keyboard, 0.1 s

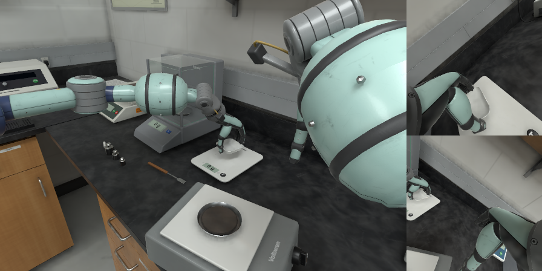R 196 213 375, 0 100 0, 72 0 69, 96, tips 15 -12 123, 21 106 124, 4 106 125, -13 107 122. L 100 421 720, 0 100 1, -84 0 -54, 65, tips 15 -7 124, 21 -89 125, 4 -87 126, -13 -88 122. Camera 488, 1 47 88, 100 -1 0

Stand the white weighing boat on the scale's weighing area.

L> f5 x14
